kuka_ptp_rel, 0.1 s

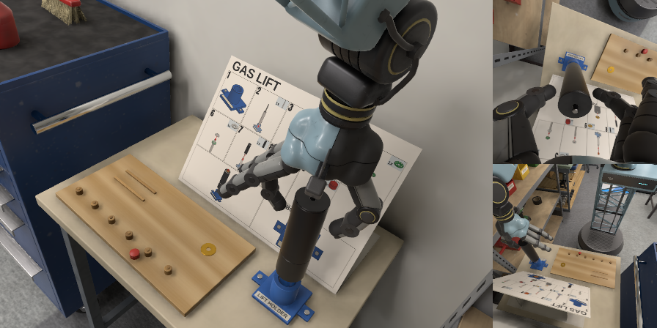R joints 46 53 34 78 -29 57 -118, 778 -342 982, 1 4 -100, -35 94 3, 67, tips 0 -47 171, 30 119 162, 0 43 172, -30 114 166. Torso joints 561. Camera 414 -522 1393, 58 49 -65, 71 -69 11

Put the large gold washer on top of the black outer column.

PTP_REL {A1 -0.92, A2 0.58, A3 -0.03, A4 -1.66, A5 0.08, A6 0.98, A7 0.16}
GRIP(64.3)
SET_thumb({thumb_x 0.0, thumb_y 1.1, thumb_z -0.3})
SET_index({index_x 0.0, index_y 1.0, index_z -1.0})
